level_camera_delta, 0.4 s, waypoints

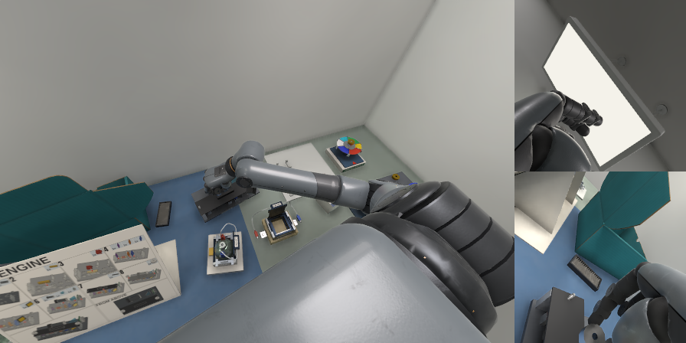R -143 592 347, -13 98 14, -99 -11 -13, 10, tips 16 27 124, 25 63 125, 6 45 64, -13 42 57. L -417 -138 53, 39 -76 53, 87 48 5, 96, tips 17 13 122, 29 -106 123, 6 -107 125, -18 -107 121. Base. Head -30 54. Camera 1576, 0 81 59, 100 0 0

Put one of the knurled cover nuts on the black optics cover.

R430505470488479485490t502511497i499489497m500500500r500501500 L500500500 B500500500
